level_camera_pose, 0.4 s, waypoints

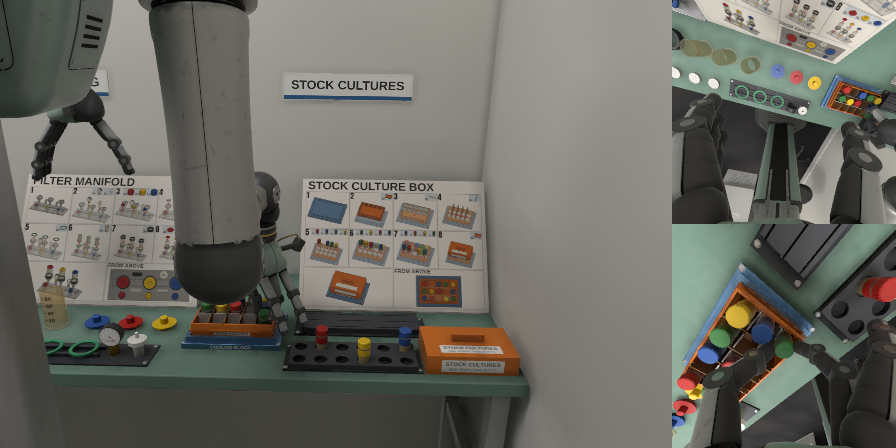R -133 460 853, 1 100 -1, 69 -2 -72, 19, tips 0 -19 144, 23 91 138, 0 18 147, -23 90 138. L -463 195 901, 0 100 0, 98 0 19, 126, tips 0 76 145, 23 -74 147, 0 -74 147, -23 -74 147. Base. Camera 529, 0 32 95, 100 -1 0
R467615463501600499569498428019t500500500i500500500m500500500r500500500 L384549475500600500598500519126t500500500i500500500m500500500r500500500 B500500500

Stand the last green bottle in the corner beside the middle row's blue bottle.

R467615463501600499571498429022t500499500i500498501m500502500r500497501
